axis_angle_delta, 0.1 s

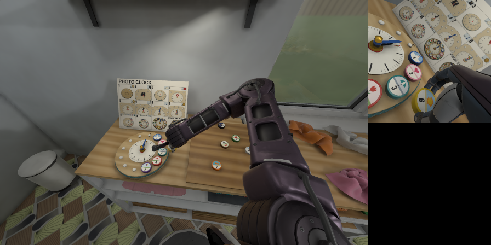R 462 -170 78, 0 -1 -100, 97 -26 0, 39, tips 13 13 104, 20 64 105, 6 65 105, -9 35 48, -18 34 43. Base. Camera 123 -44 556, 64 -37 -67, -50 -87 0

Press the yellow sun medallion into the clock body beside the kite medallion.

position: 0.1 7.0 -0.1; rotation: 0.03 -0.01 1.00 14.5; gripper: 2.4; thumb: 0.1 2.2 -0.4; index: -0.1 -1.0 -0.2; middle: 0.0 -1.2 -0.3; ring: 0.0 0.0 0.0; little: 0.0 0.0 0.0
base: 0.0 0.0 0.0
